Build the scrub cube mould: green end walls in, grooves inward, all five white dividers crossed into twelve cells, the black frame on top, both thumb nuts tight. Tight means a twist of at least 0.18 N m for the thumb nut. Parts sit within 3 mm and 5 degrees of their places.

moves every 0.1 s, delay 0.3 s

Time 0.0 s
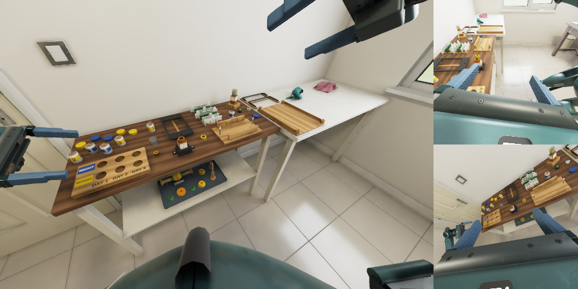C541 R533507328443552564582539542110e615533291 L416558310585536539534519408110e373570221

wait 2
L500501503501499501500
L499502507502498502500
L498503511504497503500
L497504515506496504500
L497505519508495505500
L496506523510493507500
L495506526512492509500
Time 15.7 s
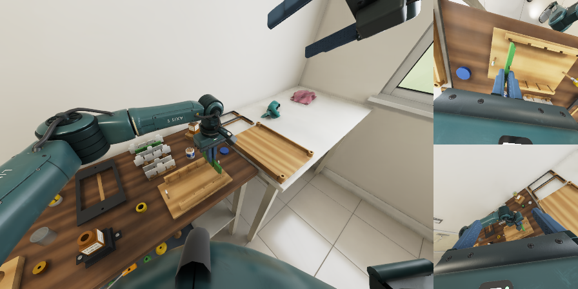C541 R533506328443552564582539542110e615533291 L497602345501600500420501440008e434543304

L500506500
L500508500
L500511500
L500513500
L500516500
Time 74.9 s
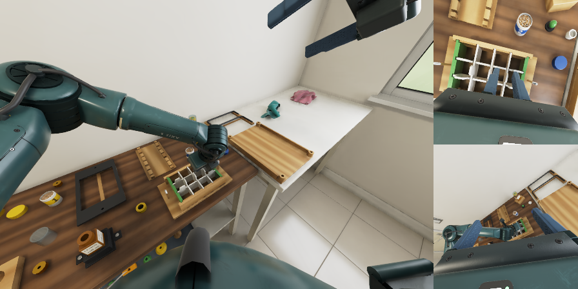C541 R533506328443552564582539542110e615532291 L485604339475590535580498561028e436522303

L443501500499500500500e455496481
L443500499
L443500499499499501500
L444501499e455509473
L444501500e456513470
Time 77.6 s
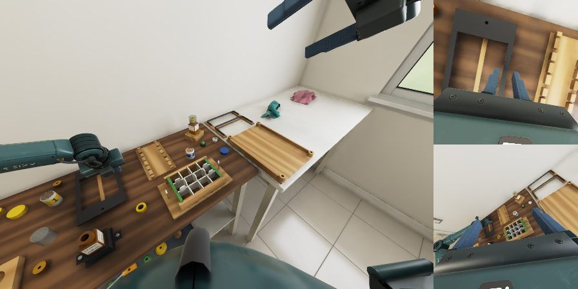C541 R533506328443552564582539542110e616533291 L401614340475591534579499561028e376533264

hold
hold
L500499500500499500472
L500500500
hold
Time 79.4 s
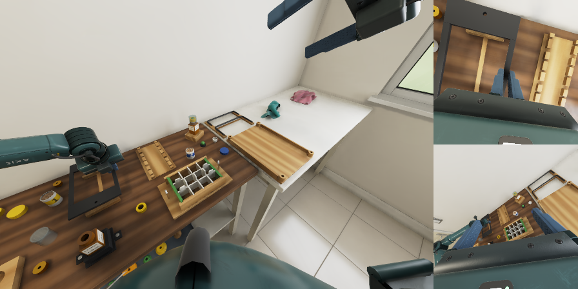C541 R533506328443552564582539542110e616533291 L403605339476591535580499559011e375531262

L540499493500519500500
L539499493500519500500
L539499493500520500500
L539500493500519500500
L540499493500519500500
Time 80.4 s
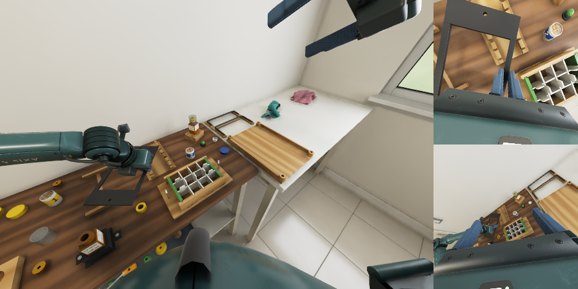C541 R533506328443552564582539542110e615532291 L442599332502590543600499497011e380527270

L539499492500519500500
L539498492500519500500
L539499491500519500500
L538499491500519500500e519497517
L538499491500519499500e519496516
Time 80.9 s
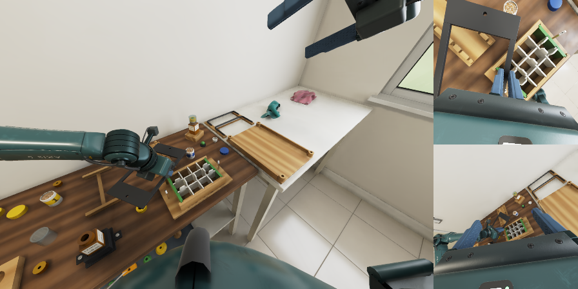C541 R533506328443552564582539542110e616533291 L462599328517590539593499463011e387525279

L538499492501519500500e522497517
L538501491501519500500e523500517
L535504491500518500500e523502516
L523509495500512500500
L511514497500505500500
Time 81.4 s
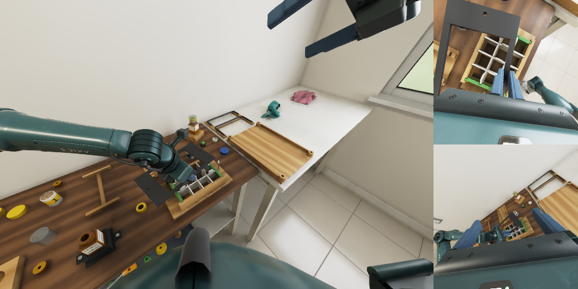C541 R533506328443552564582539542110e616533291 L483599323530590532575499433011e398524288

L503512499
L500506500
hold
L500500500
hold
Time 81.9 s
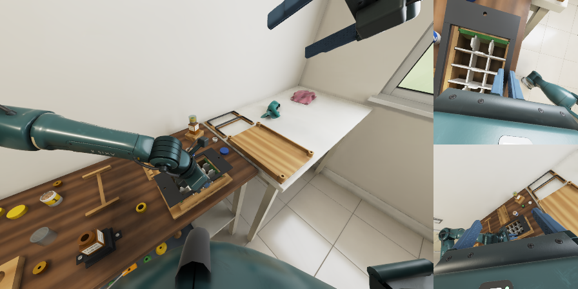C541 R533507328443552564582539542110e616533291 L493604320535590526561499421011e405527294

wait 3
L500500500501501500500
hold
L500500500500500500500
hold
hold
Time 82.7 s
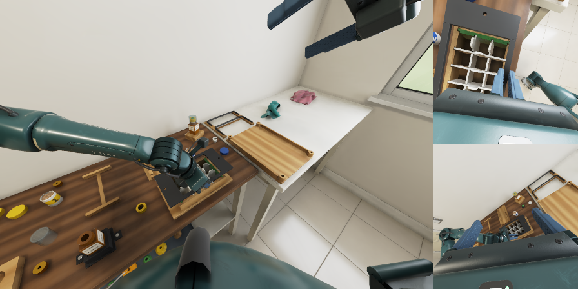C541 R533507328443552564582539542110e616533291 L493604320535590526561499421011e405527294

L498500500
L497501500500501501500
L498503500
L500504501
L500506500
L500507500
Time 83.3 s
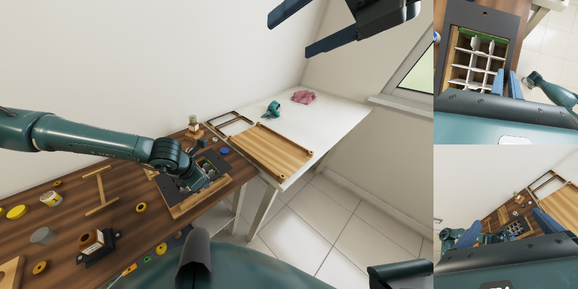C541 R533507328443552564582539542110e616533291 L493604320535590526561499421011e405527293

L500509500
L500510500
L499510500
L499508500
L500504500
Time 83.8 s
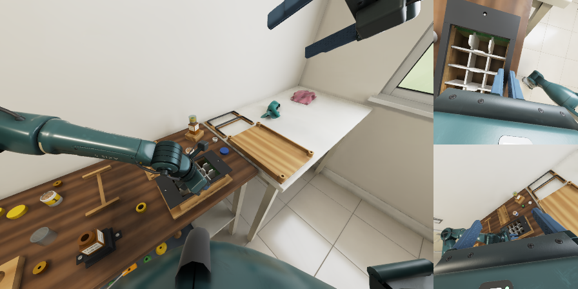C541 R533507328443552564582539542110e616533291 L493608321535590526561499420011e405530294

hold
hold
L500504500500500500513
hold
hold
hold
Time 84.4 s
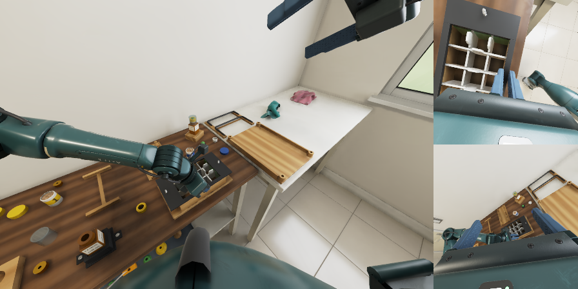C541 R533507328443552564582539542110e616533291 L493610321535590526561499420011e405531295

L499497502
L499486502e500487498
L494473499499498501518
L483465492498495501500
L470470485496491501500
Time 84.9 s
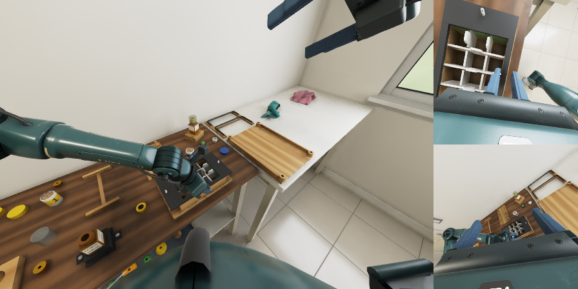C541 R533507328443552564582539542110e616533291 L493610320535590526560499420024e405531294

L459485480495488502500
L452497476494486502500e464494468
L449501475494486503500e463497464
L449501475494486503500e464500460
L450502475493485503500e465504457
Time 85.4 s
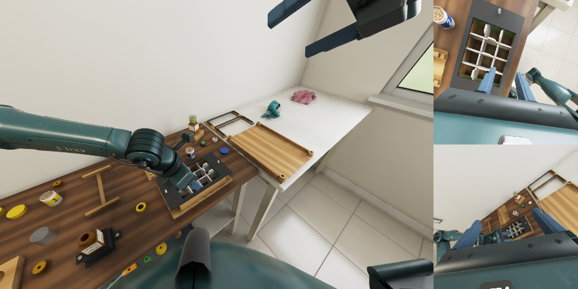C541 R533506328443552564582539542110e615532291 L481597315530592525569497428042e395522286

L450502474493485503500e467508453
L449501474494486503500e469511447
L449501474494486503500e473515443
L450501475494485503500e477523440
L450502474493485503500
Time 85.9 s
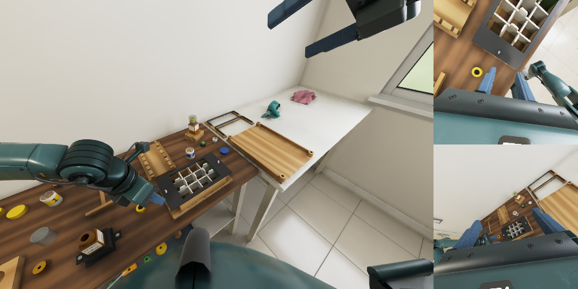C541 R533506328443552564582539542110e616533291 L455597303520596522586494449042e377524264

L449501474493486503500
L449501474493486503500
L449501475494486503500
L449501475494485503500
L448501474493485503500
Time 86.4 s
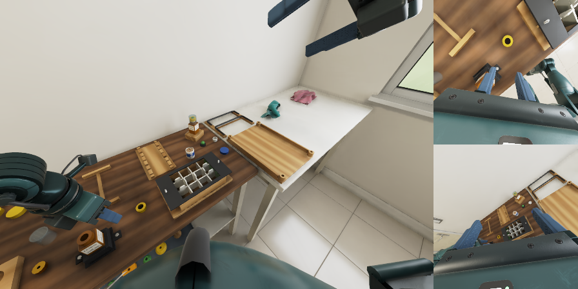C541 R533506328443552564582539542110e615532291 L429597289511598515596493473042e366535232

L448501474493485503500
L449501474493486503500
L454509476494487503500
L462521480495489503500e511507476
L474529487497493503500e508505486
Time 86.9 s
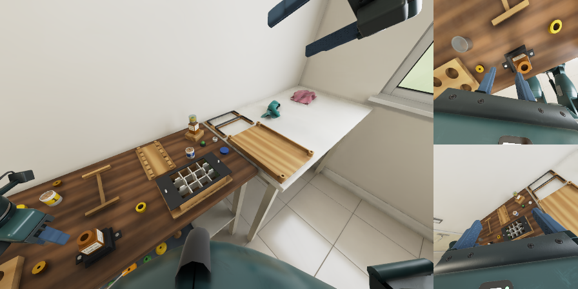C541 R533506328443552564582539542110e615532291 L403598277504600507600496500042e370549204

L487529494e504502495
L496522499e500498500
L500512500500500500500e499498501
Le500500501
hold
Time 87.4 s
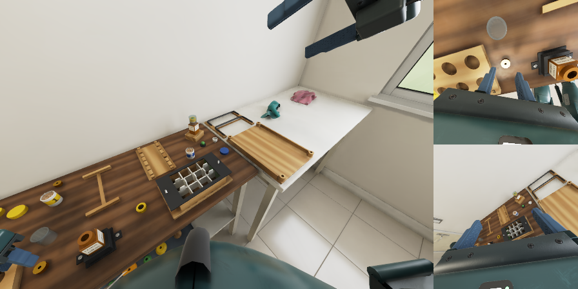C541 R533507328443552564582539542110e616533291 L387608268500600500599500515042e375553194

hold
hold
hold
hold
L500507501
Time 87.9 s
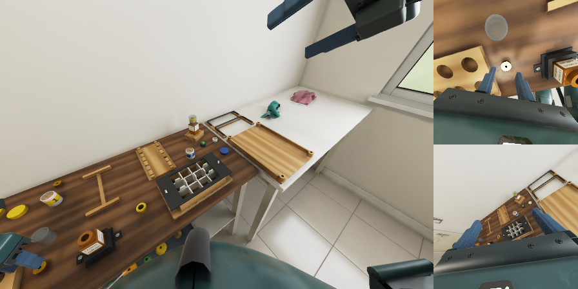C541 R533507328443552564582539542110e616533291 L387611268500600500599500515042e375552194

L500514502
L500518502
L500518501500499500500
L500517500
L500514500e496491506
L500508500e497492504
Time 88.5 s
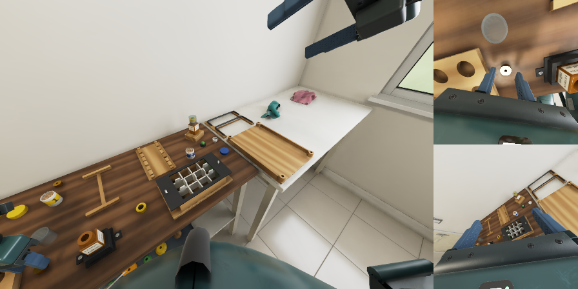C541 R533507328443552564582539542110e616533291 L387617269500600500599500516042e374551195

Le499497502
hold
L500500500500500500460
L500501500500500500460
L500501500500500500462
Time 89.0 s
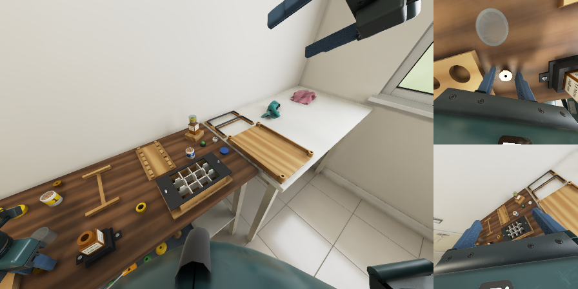C541 R533506328443552564582539542110e615533291 L387622269500600500599500516042e373549197

hold
hold
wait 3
L500489500
L500476500
L500462500
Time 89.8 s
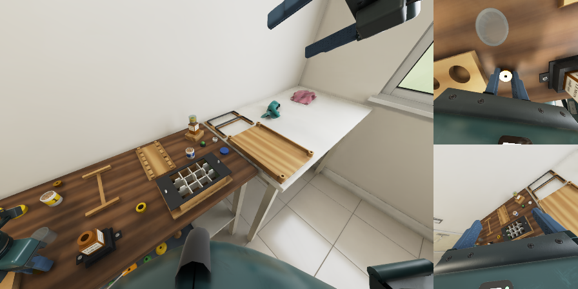C541 R533506328443552564582539542110e615533291 L387622269500600500599500516025e373549197

L501453502
L509453506499497500500
L519459512499493500500
L532474520500488500500
L540489526500484500500
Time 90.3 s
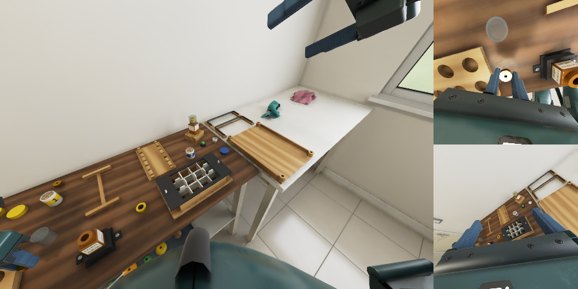C541 R533506328443552564582539542110e616533291 L387608269500600501599500516025e374549195

L545497528500482500500
L546498528500482500500
L545497528500482500500
L545497528500482500500e501478564
L545498528500482500500e507478565
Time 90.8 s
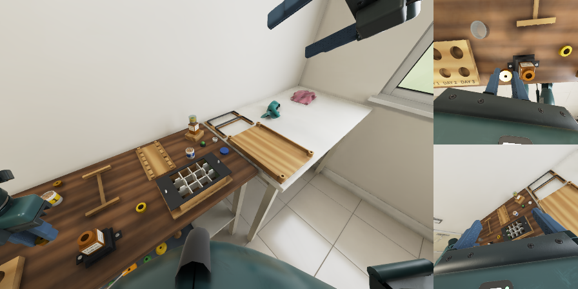C541 R533506328443552564582539542110e616533291 L403596279500600500593500538025e367542213

L545497528501482500500e513479563
L545497528501482499500e519482560
L545497528501482499500e524483557
L545497528500482500500e528485555
L545497528500482500500e533488552
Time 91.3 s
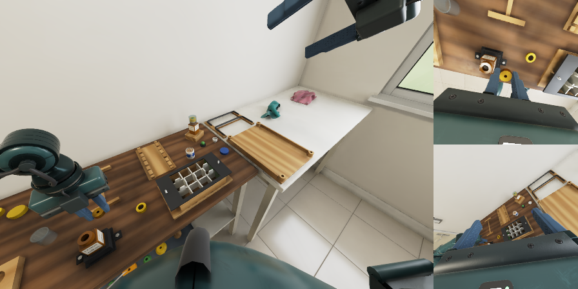C541 R533507328443552564582539542110e616533291 L427595293500600499576501565025e369532247

L545498528501482499500e534492546
L543500527501483499500e534494540
L533507521501487500500
L522515514500491500500
L511520507500495500500
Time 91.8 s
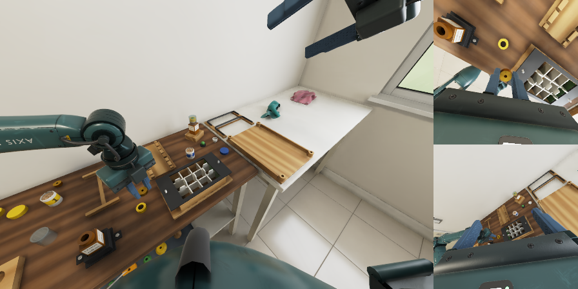C541 R533507328443552564582539542110e615533291 L451593308501600499552500586025e384524275

L504519503
L501512500
L500506500
hold
hold
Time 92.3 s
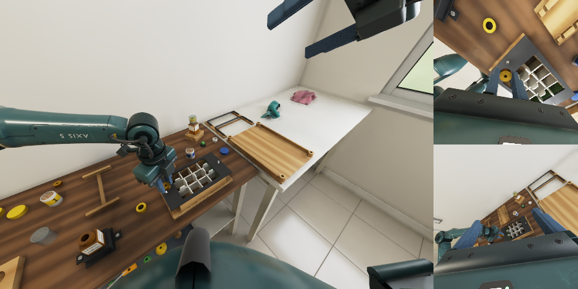C541 R533507328443552564582539542110e616533291 L462601314501600499539501592025e394527286

hold
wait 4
L494503503501500499500
L489507506
L491508504
L497506502
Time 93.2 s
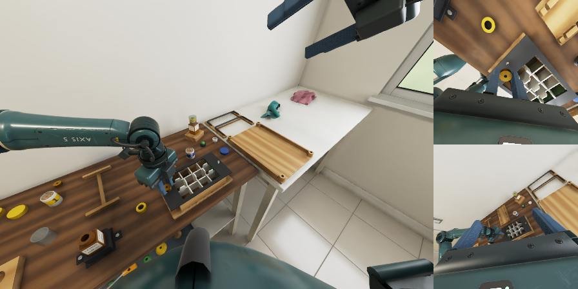C541 R533507328443552564582539542110e616533291 L462602314501600499539500592025e394528286

L500506501
L500507500
hold
L500502500
hold
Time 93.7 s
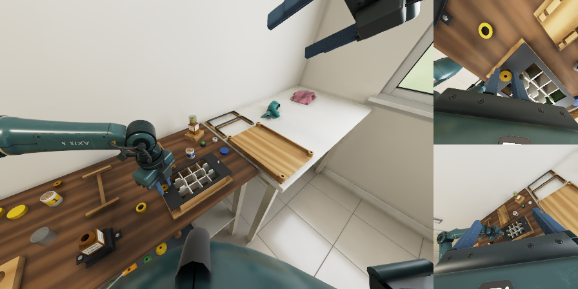C541 R533507328443552564582539542110e616533291 L459606316502600500539499592025e392530285

L500500500
L500500500
L500502500
L500504500500504500500
L500504500500522500500
L500503500501542500500e500499500
L500503500501553500500
